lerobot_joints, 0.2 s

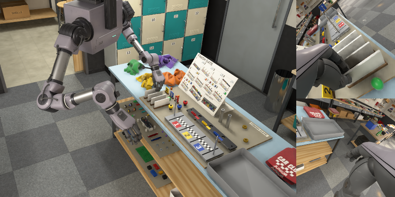R joints 2 43 124 40 -80 25, 475 -379 330, -1 12 -99, 100 1 -1, 96, tips 15 -12 123, 26 105 124, 5 106 125, -16 106 122, -40 102 103. L joints -49 42 114 47 -26 -24, 210 381 70, 0 0 -100, -87 49 0, 1, tips 15 -39 124, 21 -54 125, 5 -54 125, -11 -40 62, -27 -37 56. Torso joints 783. Base. Camera 1023 -1201 1203, -40 72 -57, 86 51 4
{"right_j1.pos": 2.3, "right_j2.pos": 43.2, "right_j3.pos": 123.6, "right_j4.pos": 40.0, "right_j5.pos": -79.9, "right_j6.pos": 25.5, "right_grip.pos": 100, "right_thumb_x.pos": 15.0, "right_thumb_y.pos": -12.1, "right_thumb_z.pos": 123.1, "right_index_x.pos": 25.9, "right_index_y.pos": 105.4, "right_index_z.pos": 124.4, "right_middle_x.pos": 5.0, "right_middle_y.pos": 106.3, "right_middle_z.pos": 125.3, "right_ring_x.pos": -16.1, "right_ring_y.pos": 106.2, "right_ring_z.pos": 121.7, "right_little_x.pos": -39.7, "right_little_y.pos": 102.0, "right_little_z.pos": 103.2, "left_j1.pos": -48.7, "left_j2.pos": 42.0, "left_j3.pos": 114.1, "left_j4.pos": 46.7, "left_j5.pos": -25.6, "left_j6.pos": -23.9, "left_grip.pos": 1, "left_thumb_x.pos": 15.1, "left_thumb_y.pos": -38.7, "left_thumb_z.pos": 123.9, "left_index_x.pos": 21.1, "left_index_y.pos": -54.5, "left_index_z.pos": 125.5, "left_middle_x.pos": 5.0, "left_middle_y.pos": -54.5, "left_middle_z.pos": 125.0, "left_ring_x.pos": -11.4, "left_ring_y.pos": -40.2, "left_ring_z.pos": 62.0, "left_little_x.pos": -27.1, "left_little_y.pos": -37.4, "left_little_z.pos": 56.0, "t1.pos": 782.7, "forward.pos": 0.0, "left.pos": 0.0, "turn_left.pos": 0.0}

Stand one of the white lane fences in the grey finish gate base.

{"right_j1.pos": 2.3, "right_j2.pos": 43.3, "right_j3.pos": 123.6, "right_j4.pos": 40.0, "right_j5.pos": -79.9, "right_j6.pos": 25.5, "right_grip.pos": 100, "right_thumb_x.pos": 15.0, "right_thumb_y.pos": -12.0, "right_thumb_z.pos": 123.1, "right_index_x.pos": 25.9, "right_index_y.pos": 105.4, "right_index_z.pos": 124.4, "right_middle_x.pos": 5.0, "right_middle_y.pos": 106.3, "right_middle_z.pos": 125.3, "right_ring_x.pos": -16.1, "right_ring_y.pos": 106.2, "right_ring_z.pos": 121.8, "right_little_x.pos": -39.7, "right_little_y.pos": 102.0, "right_little_z.pos": 103.2, "left_j1.pos": -52.5, "left_j2.pos": 46.4, "left_j3.pos": 117.7, "left_j4.pos": 41.7, "left_j5.pos": -23.2, "left_j6.pos": -15.1, "left_grip.pos": 0, "left_thumb_x.pos": 17.2, "left_thumb_y.pos": -55.7, "left_thumb_z.pos": 117.2, "left_index_x.pos": 20.1, "left_index_y.pos": -43.5, "left_index_z.pos": 121.3, "left_middle_x.pos": 5.0, "left_middle_y.pos": -46.5, "left_middle_z.pos": 121.1, "left_ring_x.pos": -11.4, "left_ring_y.pos": -40.1, "left_ring_z.pos": 59.1, "left_little_x.pos": -27.0, "left_little_y.pos": -37.4, "left_little_z.pos": 54.8, "t1.pos": 782.8, "forward.pos": 0.0, "left.pos": 0.1, "turn_left.pos": 0.0}
